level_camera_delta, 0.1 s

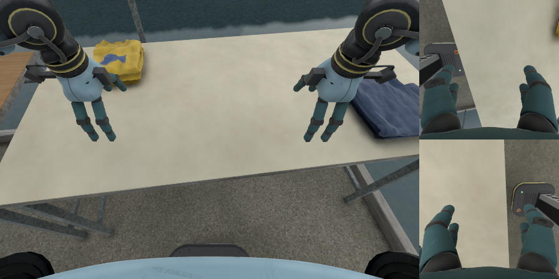R 230 343 300, 0 99 14, -1 14 -99, 112, tips 19 -66 131, 19 66 131, -19 66 131, -19 -66 131. L -230 342 301, 0 99 14, 0 -14 99, 112, tips 18 66 131, 19 -66 131, -19 -66 131, -19 66 131. Base. Head 0 57. Camera 574, 0 84 54, 100 0 0

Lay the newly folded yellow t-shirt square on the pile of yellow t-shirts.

R499500501500500500500i500500500m500500500r500500500 L499501501500500500500t500500500i500500500m500499500r500500500 B483486496
